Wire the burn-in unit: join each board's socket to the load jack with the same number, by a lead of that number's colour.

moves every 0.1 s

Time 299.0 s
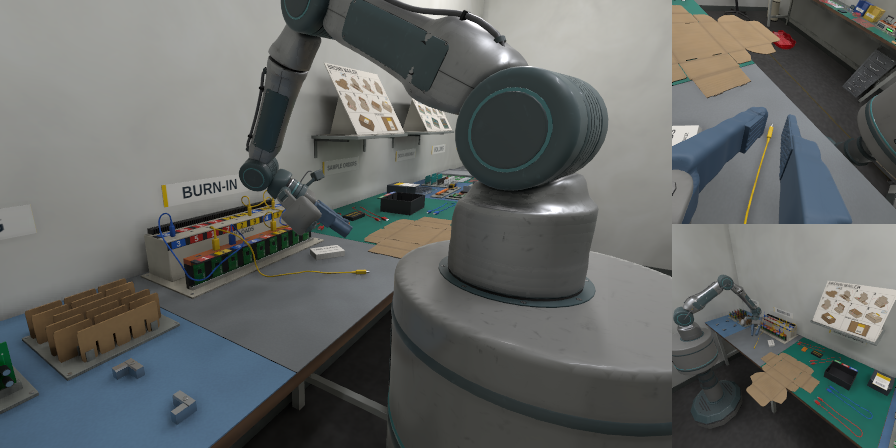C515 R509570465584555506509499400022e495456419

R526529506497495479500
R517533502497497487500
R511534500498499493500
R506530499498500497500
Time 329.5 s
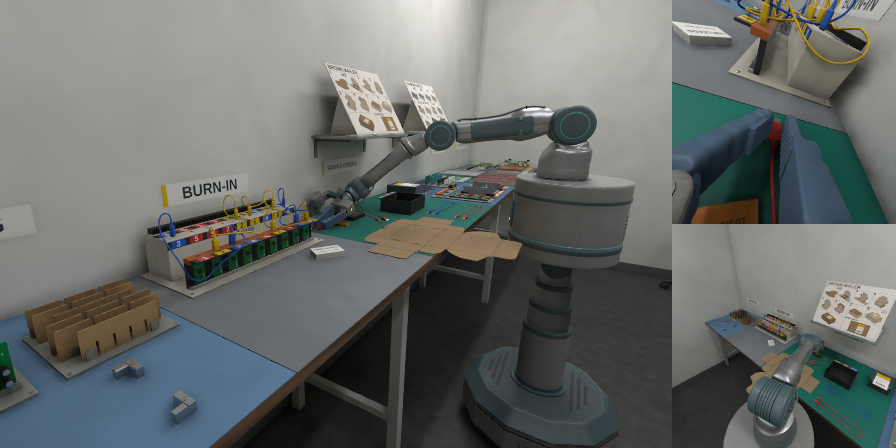C515 R482594569439540431423490563015e597515591

R506484497499500499500
R511479494499500497500
R521476486498499493500
R532475479497498491500
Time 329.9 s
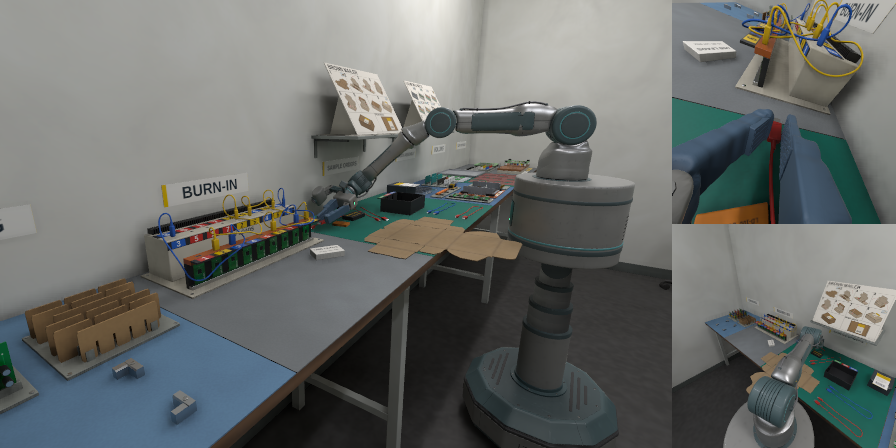C515 R486587566441541431423495563015e597501590

R544476471497497489500
R552478466497496487500
R556478463497495487500
R555476464497493488500
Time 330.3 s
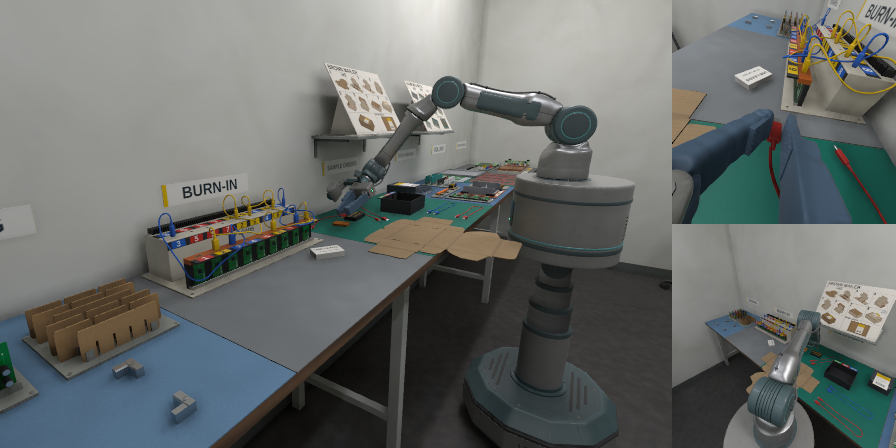C515 R506578553450547427421511561015e600476585

R548469469499490490500
R540461477502488493500
R530450486507485496500
R522440494510482497500
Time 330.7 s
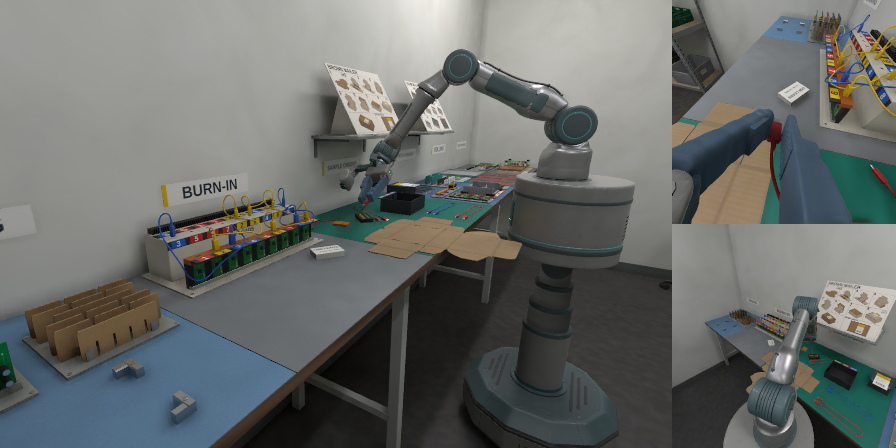C515 R523563543467554423414517549015e607457580

R515434501515481498500
R511432505519481500500
R508430506523482501500
R508429507525485501500
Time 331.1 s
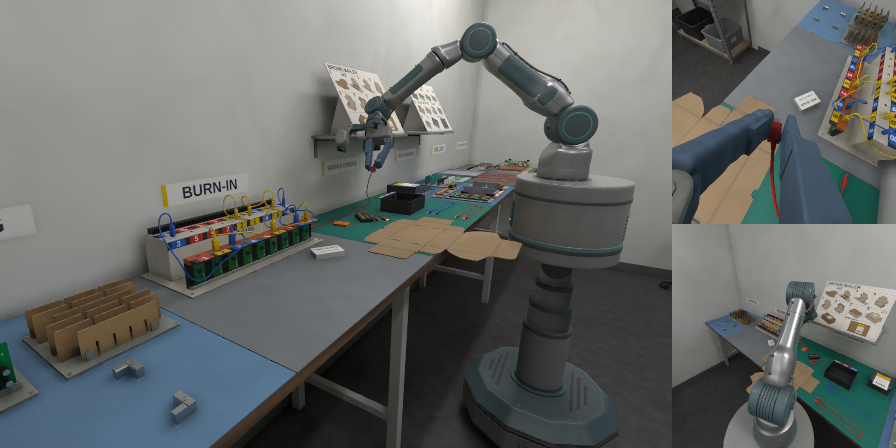C515 R528536544487573433404508528015e618440573

R506429508527488502500
R505429508529491503500
R503429507531493504500
R503428506531496506500
